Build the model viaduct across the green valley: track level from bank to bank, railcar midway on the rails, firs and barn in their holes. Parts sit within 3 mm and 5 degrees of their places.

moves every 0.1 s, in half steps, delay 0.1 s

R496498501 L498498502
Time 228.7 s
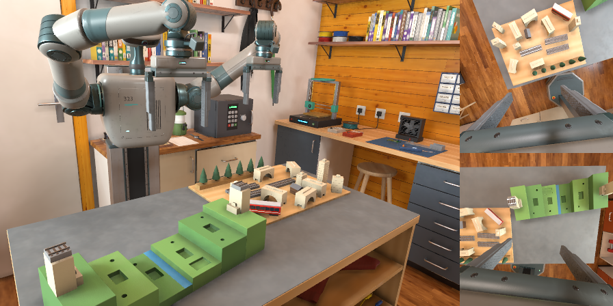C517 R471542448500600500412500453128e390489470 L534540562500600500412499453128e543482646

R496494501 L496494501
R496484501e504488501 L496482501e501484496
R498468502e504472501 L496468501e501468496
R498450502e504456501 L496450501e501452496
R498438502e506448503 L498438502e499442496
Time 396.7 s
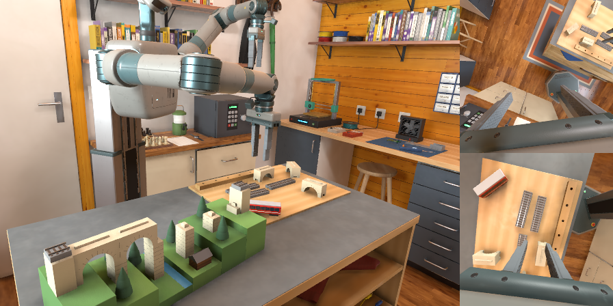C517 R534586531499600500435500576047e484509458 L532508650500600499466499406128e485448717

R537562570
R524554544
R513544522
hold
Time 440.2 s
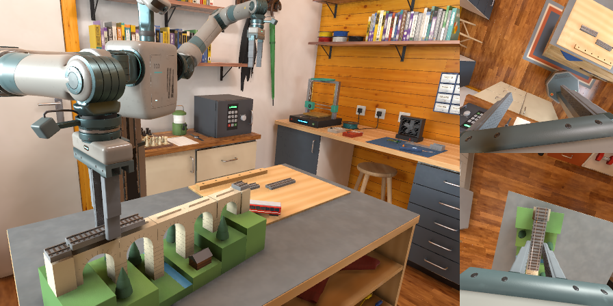C517 R450574374499600500429500571031e383510422 L532508650500600499466499406128e486449717

R501516496
R501514496
R501512496
hold
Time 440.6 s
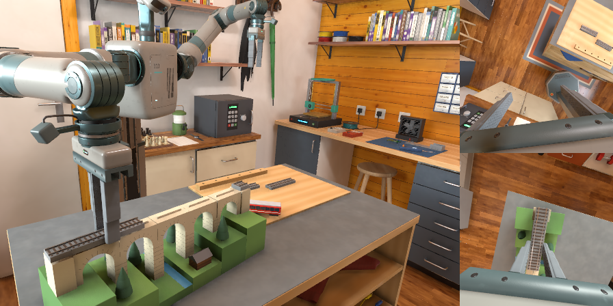C517 R450576374500600500429500571031e383510422 L532508650500600499466499406128e486449717

R501508496
hold
hold
R501506496500500500512
R501504496
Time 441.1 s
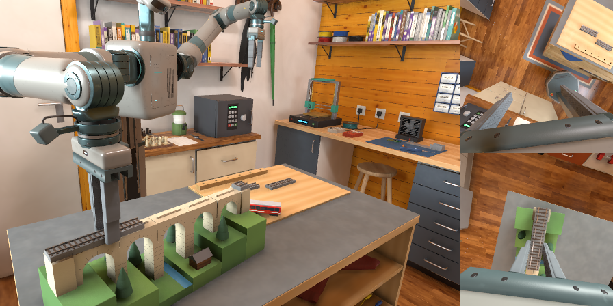C517 R450576374500600500429500571033e383510422 L532508651500600499466499406128e486448717

hold
R503498496
R502490498
R506478503
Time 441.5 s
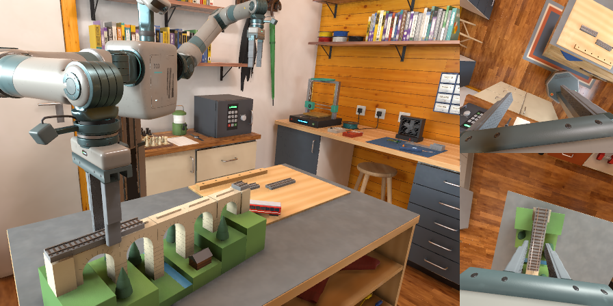C517 R450576374500600500429500571043e382510422 L532508650500600499466499406128e486448717

R513468520
R523462539
R535472569502502502500
R548484591502504500500
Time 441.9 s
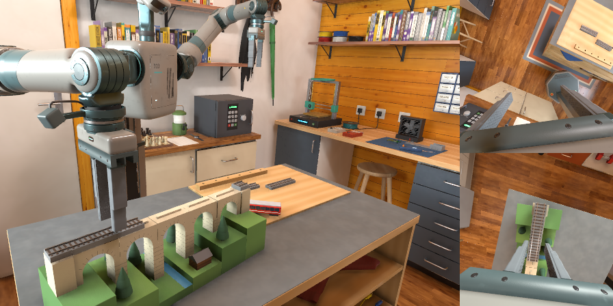C517 R452570378500600499429501571043e382509422 L532508650500600499466499406128e486449717

R556496609502504500500
R561502617502504500500
R560506621502504500500
R562508623502504500500
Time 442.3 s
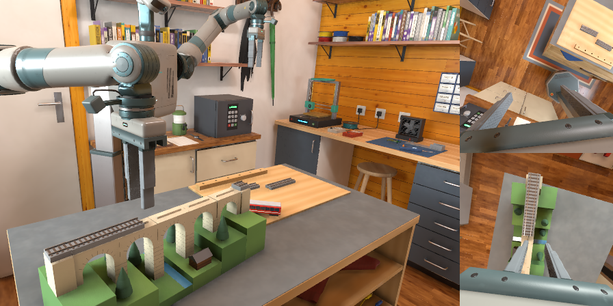C517 R461569397500600499431500572043e382509422 L532508650500600499466499406128e486448717

R562510623502504500500
R562510625502504500500e541494494 Le494514513
R562512623502506500500e549492495
R562512623
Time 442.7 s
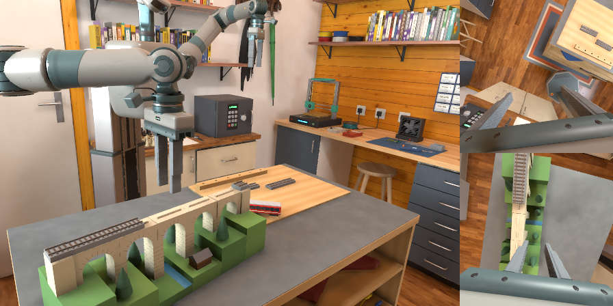C517 R472570418499600499433500574043e387509421 L532508650500600499466499406128e486448717

R562516623502504500500
R562518623504504501500
R562520623504504501500
R562522622502504498500
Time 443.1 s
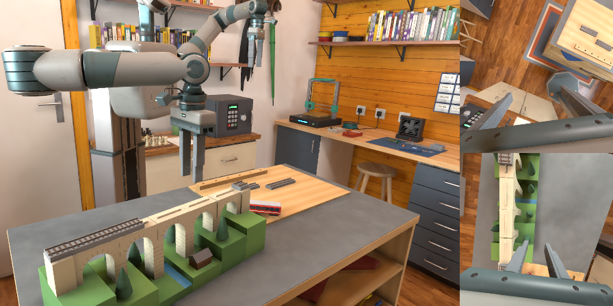C517 R481571436499600499435500576043e398509420 L532508650500600499466499406128e485448717

R560524621502504498500e598500507
R560526621502504498500e604500510
R560528621502504500500e615500516
R560530621502504500500
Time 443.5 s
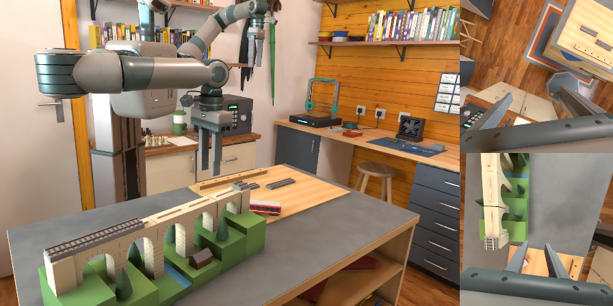C517 R492575460500600499437500578043e414510421 L532508650500600499466499406128e485448717

R560534619502506500500
R558538619
R559542617502504500500
R559548617502504500500e624520549
